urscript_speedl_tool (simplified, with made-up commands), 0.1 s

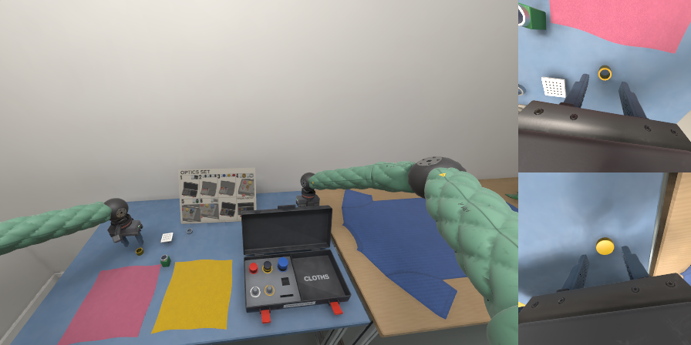R 256 771 729, 2 98 -21, 99 0 10, 57. L -563 748 547, 0 100 -1, -99 0 -11, 52. Base. Camera 835, 0 56 83, 100 0 0

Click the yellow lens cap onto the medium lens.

right: speedl(in_tool([-0.001, 0.000, 0.017, 0.00, 0.00, 0.00]), a=5)
right: rq_move(123)
left: speedl(in_tool([-0.005, 0.002, 0.023, 0.00, 0.00, 0.00]), a=5)
left: rq_move(133)
set_base([0.000, 0.000, 0.00])
